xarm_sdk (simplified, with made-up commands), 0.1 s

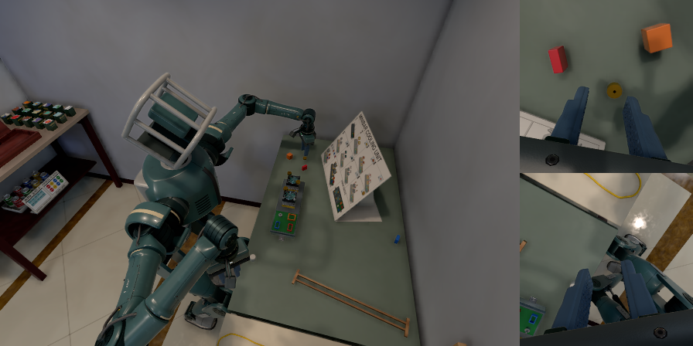R 302 -278 274, 0 0 -100, -74 -67 0, 31. L 405 553 75, -1 -1 -100, -44 90 0, 37. Base. Camera 492 -600 1011, -20 69 -69, 97 26 -2
right.set_servo_cartesian([301.8, -278.2, 273.9, 179.7, 0.0, -48.0])
right.set_gripper_position(238)
left.set_servo_cartesian([405.0, 552.9, 74.7, -179.9, -0.5, -153.6])
left.set_gripper_position(283)
base.move(0.0, 0.0, 0.0)

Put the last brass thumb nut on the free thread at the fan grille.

right.set_servo_cartesian([301.9, -278.3, 273.5, 179.7, 0.0, -48.0])
left.set_servo_cartesian([408.8, 568.4, 56.7, -179.9, 0.3, -151.6])
